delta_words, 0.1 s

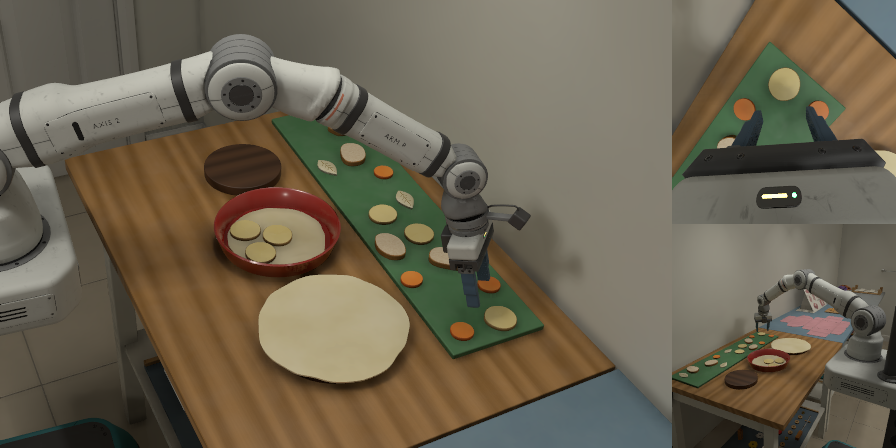R 292 1058 1183, 25 96 -11, -35 -1 -94, 62. Base. Camera 1125, 3 62 78, 100 -5 0

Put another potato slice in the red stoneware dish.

R right 39 down 3 near 17 cw 1 tipright 2 B500500500
